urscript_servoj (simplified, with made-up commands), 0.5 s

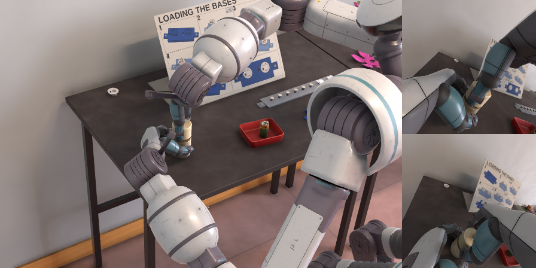R joints 132 -17 -95 91 74 -114 144, 559 331 90, 1 0 -100, 75 -66 0, 47, tips 24 24 153, 30 92 155, 6 92 155. L joints 22 37 28 122 93 -69 25, 557 333 36, 0 -87 -49, -100 0 0, 47, tips 22 -25 153, 30 -92 155, 6 -94 155. Torso joints 270. Camera -585 1274 1214, 59 -53 -61, -64 -76 4
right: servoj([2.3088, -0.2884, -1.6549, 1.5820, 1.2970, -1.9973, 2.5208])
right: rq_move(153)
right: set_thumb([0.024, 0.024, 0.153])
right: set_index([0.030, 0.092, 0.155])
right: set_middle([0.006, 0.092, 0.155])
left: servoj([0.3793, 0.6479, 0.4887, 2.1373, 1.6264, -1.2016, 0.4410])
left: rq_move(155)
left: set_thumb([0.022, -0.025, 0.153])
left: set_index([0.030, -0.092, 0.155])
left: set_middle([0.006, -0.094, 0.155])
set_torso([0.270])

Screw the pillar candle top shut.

right: servoj([2.3676, -0.2393, -1.6903, 1.6856, 1.2378, -1.8508, 2.3001])
right: rq_move(131)
right: set_thumb([0.022, 0.018, 0.153])
right: set_index([0.031, 0.099, 0.155])
right: set_middle([0.006, 0.099, 0.155])
left: servoj([0.3831, 0.6526, 0.4872, 2.1365, 1.6242, -1.2019, 0.4515])
left: rq_move(187)
left: set_thumb([0.025, -0.054, 0.146])
left: set_index([0.029, -0.075, 0.151])
left: set_middle([0.006, -0.086, 0.153])
set_torso([0.269])
